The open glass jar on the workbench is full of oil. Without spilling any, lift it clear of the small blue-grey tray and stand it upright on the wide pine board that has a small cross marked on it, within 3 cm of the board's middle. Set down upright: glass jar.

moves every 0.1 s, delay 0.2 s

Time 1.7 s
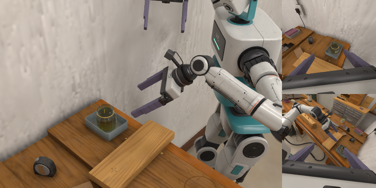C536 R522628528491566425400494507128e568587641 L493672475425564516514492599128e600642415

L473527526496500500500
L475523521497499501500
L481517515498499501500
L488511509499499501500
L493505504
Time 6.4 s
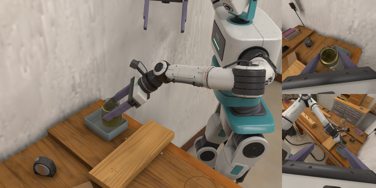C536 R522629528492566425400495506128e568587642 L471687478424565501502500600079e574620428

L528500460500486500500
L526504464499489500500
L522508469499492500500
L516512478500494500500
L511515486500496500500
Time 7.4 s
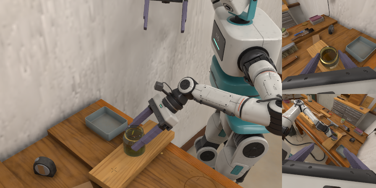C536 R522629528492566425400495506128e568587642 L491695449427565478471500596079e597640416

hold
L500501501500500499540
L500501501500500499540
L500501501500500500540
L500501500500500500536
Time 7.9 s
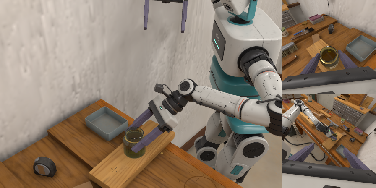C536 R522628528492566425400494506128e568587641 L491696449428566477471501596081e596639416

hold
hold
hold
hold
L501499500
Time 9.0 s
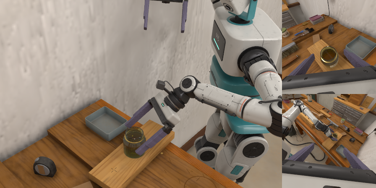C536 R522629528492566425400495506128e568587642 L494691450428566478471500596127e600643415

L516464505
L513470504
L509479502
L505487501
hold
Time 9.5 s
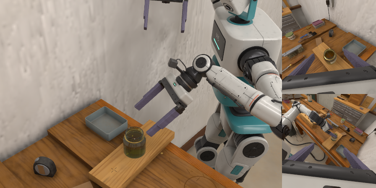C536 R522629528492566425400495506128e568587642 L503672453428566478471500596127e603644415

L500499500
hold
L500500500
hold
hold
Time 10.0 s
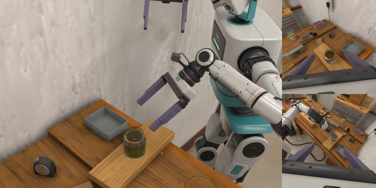C536 R522629528492566425400494506128e568587642 L504670453428566478471500596127e603643415

hold
hold
hold
hold
hold
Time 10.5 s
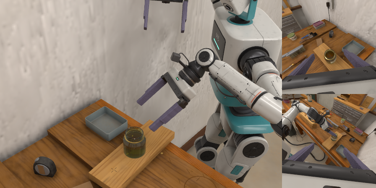C536 R522628528492566425400494506128e568587641 L504670453428566478471501596127e602643415

done
